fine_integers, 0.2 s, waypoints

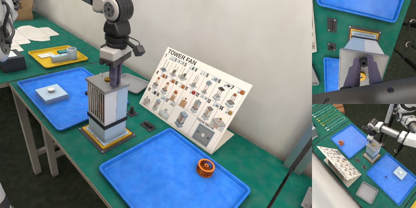R 527 -142 253, 0 1 -100, -98 -18 0, 16. Base. Camera 36 -550 607, 74 38 -56, 52 -84 13
52726,-14162,25316,-24046,20118,82,1558,0,0,0

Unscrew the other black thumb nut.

52766,-14232,25312,-28271,13585,-199,32,-9,3,-1
